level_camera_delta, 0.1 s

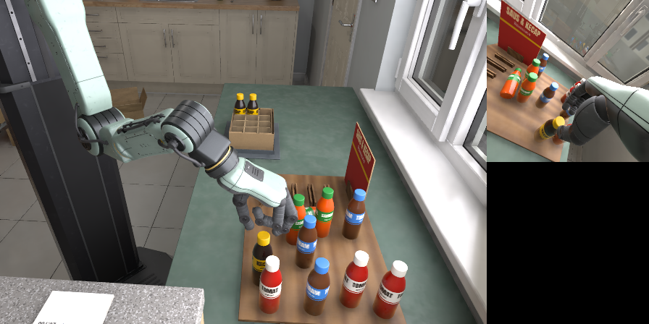R 46 499 524, 5 100 0, 99 -5 -12, 36, tips 19 28 149, 31 83 150, 8 84 150, -13 48 80. Base. Camera 1467, 1 55 83, 100 -1 0

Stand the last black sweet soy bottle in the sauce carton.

R501516500499500500491t500505500i500494500m500494500r500500500 B500500500
